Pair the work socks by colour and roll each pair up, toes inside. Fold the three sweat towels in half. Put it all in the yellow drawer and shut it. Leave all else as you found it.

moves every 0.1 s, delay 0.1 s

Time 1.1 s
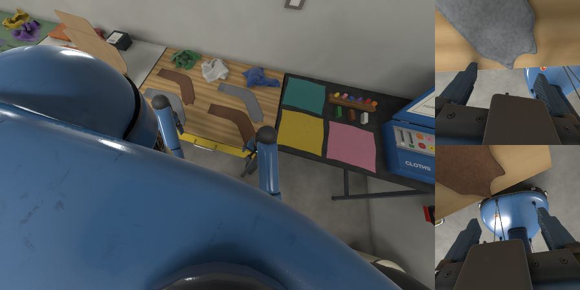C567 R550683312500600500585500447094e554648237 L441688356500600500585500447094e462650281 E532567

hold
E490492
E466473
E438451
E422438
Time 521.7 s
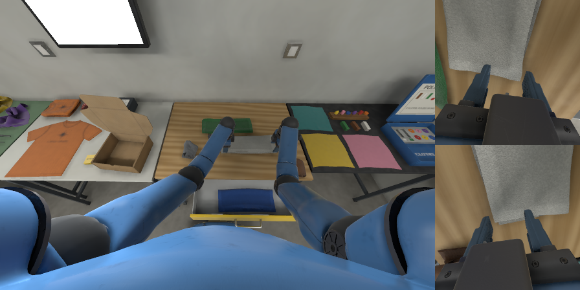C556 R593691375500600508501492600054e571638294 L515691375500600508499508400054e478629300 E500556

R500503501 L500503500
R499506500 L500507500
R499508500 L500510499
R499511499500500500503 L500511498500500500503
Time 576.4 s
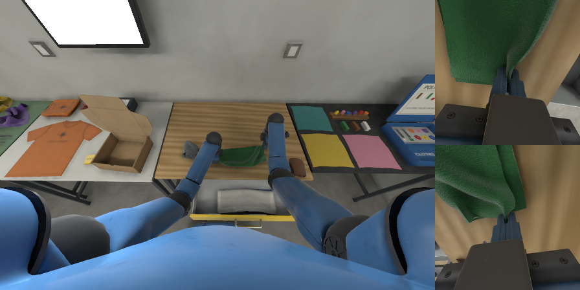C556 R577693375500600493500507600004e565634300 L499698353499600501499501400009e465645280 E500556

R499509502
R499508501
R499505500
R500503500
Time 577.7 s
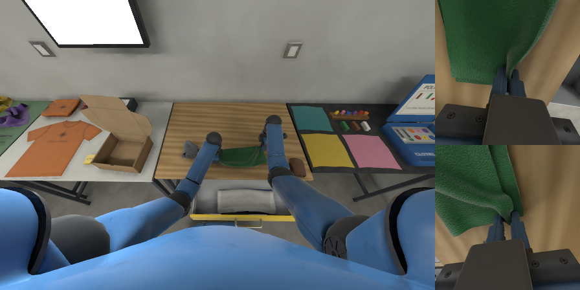C556 R576697376500600493500507600015e565634301 L499698353499600502499502400009e465645280 E500556

hold
hold
R500500500500500500513 L500500500500500500512
R500499502 L500500498
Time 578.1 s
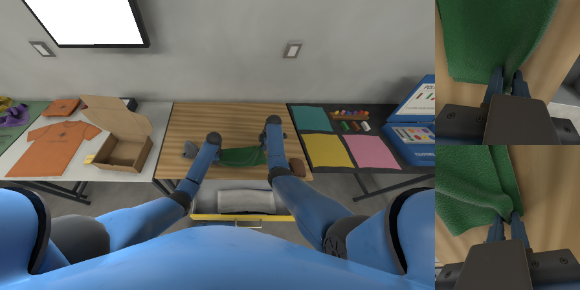C556 R576697376500600493500507600015e565634301 L499698353499600501499501400025e465645280 E500556

R500499504500500500526 L500499495500500500512
R500500506 L500499494
R500499507500500500523 L500499493500500500510
R500498507 L500498493
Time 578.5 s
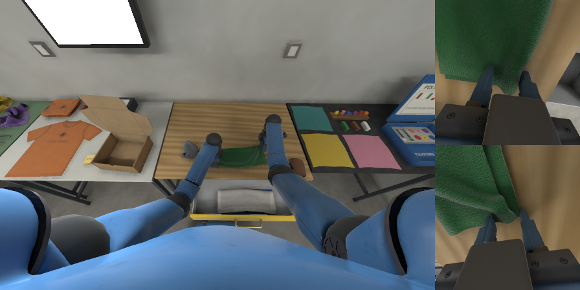C556 R576697378500600493500507600052e565632303 L499697351499600501499501400052e465646278 E500556

R499497506 L500496493
R499493505 L500491494
R499491504 L500488496
R499492502 L500487502
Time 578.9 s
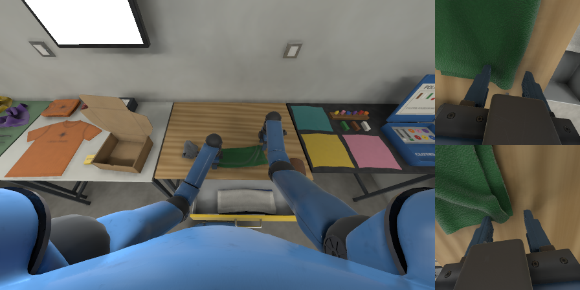C556 R576695380500600493501507600052e565630305 L499695348499600502499502400052e464647277 E500556

R498492499 L500487508499500500500
R497492498 L500486516
R496492497 L501487521499500500500
R495494497 L501492524498500500500
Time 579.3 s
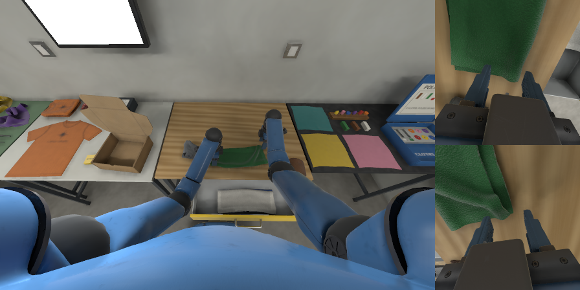C556 R575692380500600494501506600052e565630305 L499689353499600501499501400052e465645281 E500556

R494496497 L501497525497500500500
R494497497 L502501526497500500500
R494498497 L502504527498500500500
R495499497 L501505521498500500500
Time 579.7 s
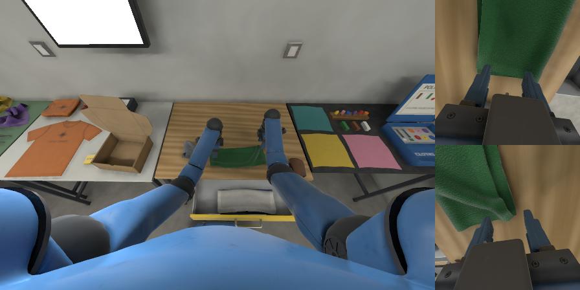C556 R572690379500600493500507600052e563632303 L500688365499600496499496400052e469638292 E500556

R497500498 L501504515
R498500499 L500502508
hold
hold
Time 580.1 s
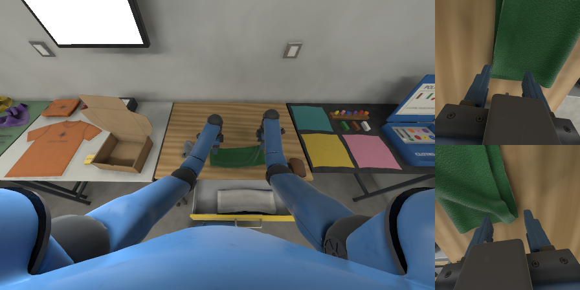C556 R571690378500600493500507600052e563632302 L500690370499600494499494400052e471632299 E500556

hold
R501502500 L501502500
R501504500 L502505501499500500500
R501507499499500500500 L502507502498500500500
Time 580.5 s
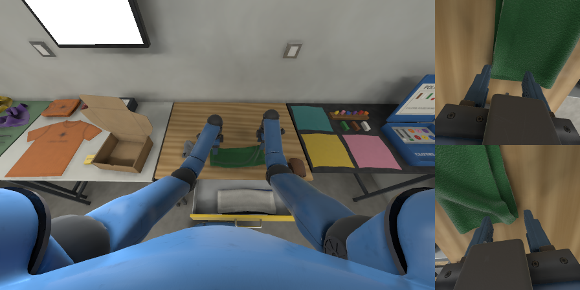C556 R571691378500600493500507600052e563632303 L500691371499600494499494400052e471632300 E500556

R501510499 L502509502
R501511499498500500500 L502511503499500500500
R501510499 L503511503498500500497
R501509499499500500500 L503510503
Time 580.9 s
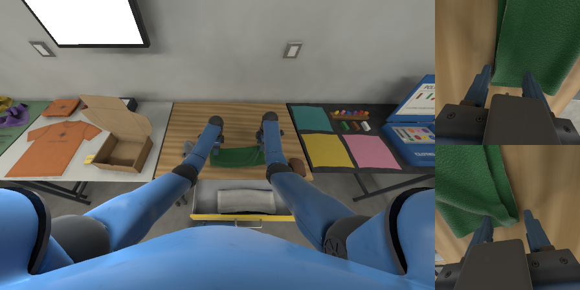C556 R572695378500600491500509600052e563632304 L501695372499600492499492400052e472630302 E500556

R501510499499500500500 L502509503499500500500
R501508499499500500500 L501508502
R501505499499500500500 L501505502
L500503500
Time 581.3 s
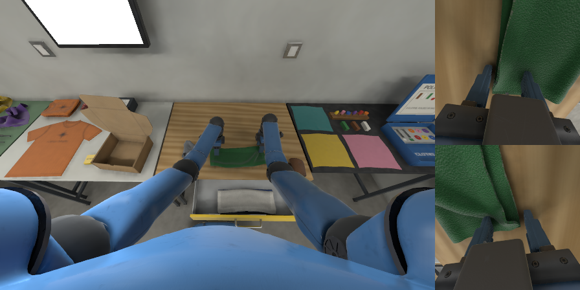C556 R572699378500599489500511599052e563631305 L502699373499599490499490401050e473626306 E500556

L498502500
L496502500
L495502500499500500500
L494502500
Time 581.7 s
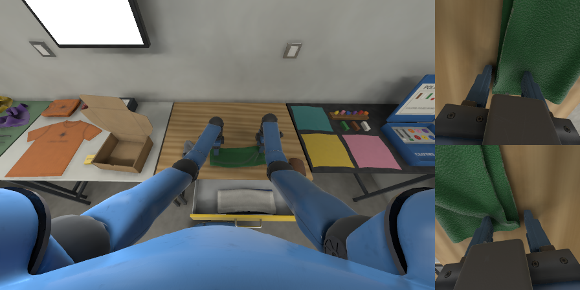C556 R572699378500599489500511599052e563630306 L501699373499599490499490401050e473626306 E500556

L494502499500500500500
L495502499
L496502499
hold
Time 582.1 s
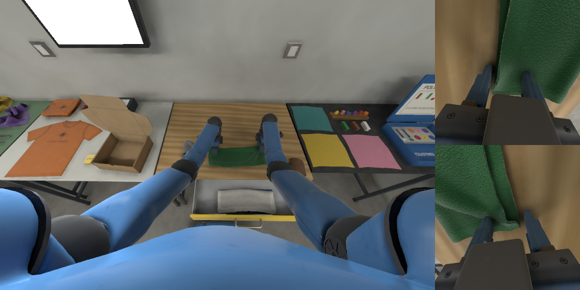C556 R572699378500599489500511599052e563630306 L499699373499599489499489401050e472627306 E500556

hold
hold
R500502499499500499495 L499501499499500500497
R500502498498500499490 L500501498
R500501497498500500500 L500502497498500500492
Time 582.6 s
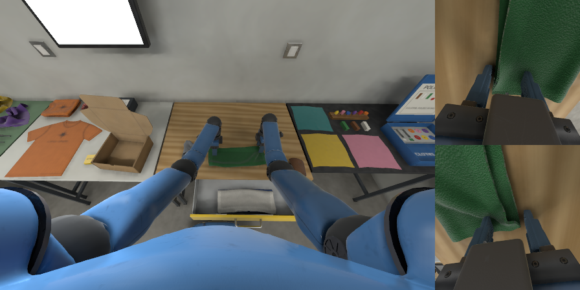C556 R572699378501599488501512599052e563630306 L499699373500599489499489401049e472627306 E500556

R500501497498500500484 L500502496498500501487
R500502496498500500500 L500502496498500501500
R500501496498500500490 L500502496498500500492
R500501497497500500500 L499502496497500500500
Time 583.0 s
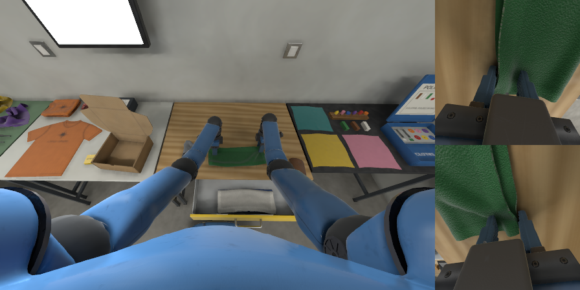C556 R572699376500599485501515599032e563629307 L499699372499599486500486401031e472626307 E500556

R500502497497500500490 L499502497497500500495
R500502497497500500490 L499502497497500500500
R500501497498500500503 L499501497497500500500
hold
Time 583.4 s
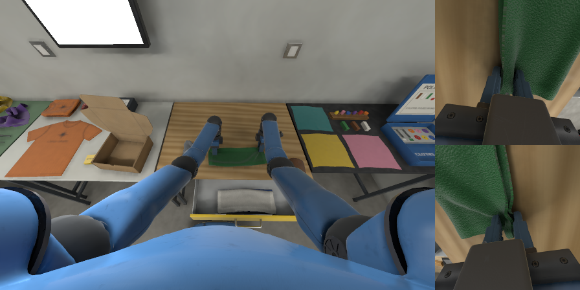C556 R572699375500598480501520598022e564627308 L499699371499598481500481402024e472624309 E500556

L500502498
hold
hold
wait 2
R500501498500500500490 L499501497500501500493
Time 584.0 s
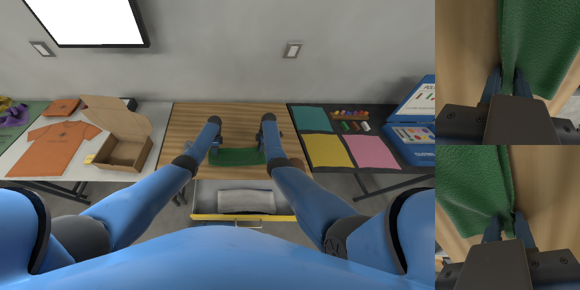C556 R572699375500598480501520598026e564628308 L499699371499598481500481402024e473624309 E500556

R500501496500500500490 L499501495500501500490
R500500495500500500490 L500501494
R500500495 L500501495
R501501497500500500494
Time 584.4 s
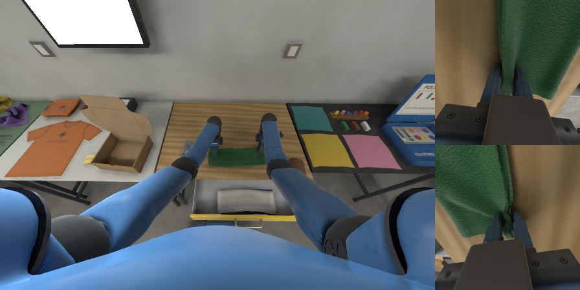C556 R572699373500598480501520598017e563629307 L499699369499598481499481402024e472625307 E500556

L499501499500500500495
R500502500
R500502500500500500493 L499501500500500500493
R500501499500500500493
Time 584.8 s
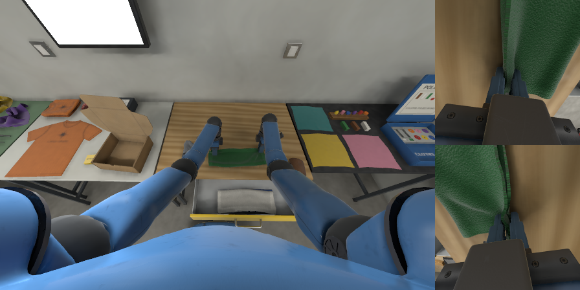C556 R572699373500598480501520598013e563629306 L499699369499598481499481402014e472626307 E500556

L499502499
hold
hold
hold
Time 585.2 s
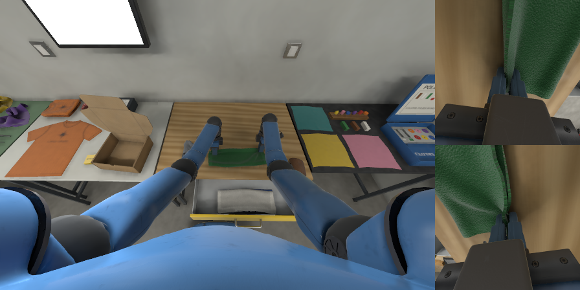C556 R572698373500598480501520598009e563629306 L499699369499598481499481402011e472626307 E500556

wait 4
R500501500 L499501499
hold
hold
R500498499502500499500 L499498499502500501500
R500493498504500499500 L500493498504500501500
R500488495507500500500 L501488496507500500500
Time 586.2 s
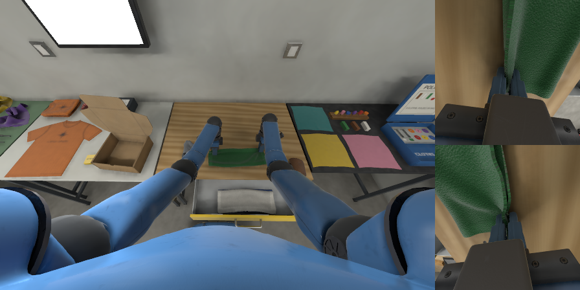C556 R572698373500598481501519598009e563630305 L499698368499598482499482402010e472627305 E500556

R500483493510500500500 L501484494509500500495
R501482491510500500500 L501483492510500500500
R502483490509500500500 L502483491510500500500
R502485489509500500500 L502485491509500500500
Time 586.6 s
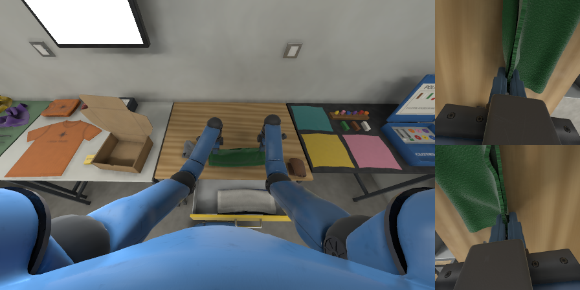C556 R572691370500600494501506600008e563638294 L500692366499600495499495400009e470636295 E500556

R503487489509500500500 L502487491508500500500
R503490490507500500500 L502490492507500500500
R502493492505500500500 L501493494505500500500
L501497497503500500500
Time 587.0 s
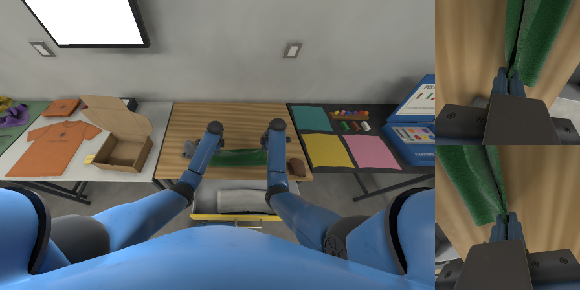C556 R573685365501600508501492600008e562645283 L501685362500600508499508400008e468642286 E500556

hold
L500500500
R500500500
hold
